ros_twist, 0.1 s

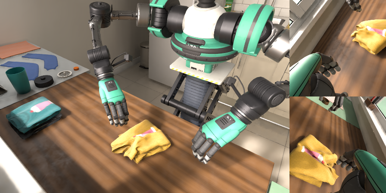R 526 -67 117, 0 0 -100, 39 92 0, 71, tips 15 6 125, 21 91 126, 4 91 125, -12 90 122, -27 89 109. L 473 251 118, -1 -1 -100, -82 57 0, 51, tips 14 -14 124, 21 -80 125, 4 -81 125, -13 -81 122, -28 -83 109. Base. Camera 874 333 563, -64 -51 -58, -63 78 0

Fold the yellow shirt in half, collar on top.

right_twist: {linear: {x: 0.012, y: -0.062, z: 0.010}, angular: {x: 0.01, y: 0.00, z: -0.66}}
right_gripper: {position: 0.069}
right_thumb: {thumb_x: 0.000, thumb_y: 0.011, thumb_z: 0.010}
right_index: {index_x: 0.000, index_y: 0.000, index_z: 0.000}
right_middle: {middle_x: 0.000, middle_y: 0.000, middle_z: 0.000}
right_ring: {ring_x: 0.000, ring_y: -0.013, ring_z: 0.000}
right_little: {little_x: -0.007, little_y: -0.019, little_z: 0.003}
left_twist: {linear: {x: 0.000, y: 0.000, z: 0.000}, angular: {x: 0.00, y: 0.00, z: 0.00}}
left_gripper: {position: 0.052}
left_thumb: {thumb_x: 0.000, thumb_y: 0.000, thumb_z: 0.000}
left_index: {index_x: 0.000, index_y: 0.000, index_z: 0.000}
left_middle: {middle_x: 0.000, middle_y: 0.000, middle_z: 0.000}
left_ring: {ring_x: 0.000, ring_y: 0.000, ring_z: 0.000}
left_little: {little_x: 0.000, little_y: 0.000, little_z: 0.000}
cmd_vel: {linear: {x: 0.000, y: 0.000}, angular: {z: 0.00}}
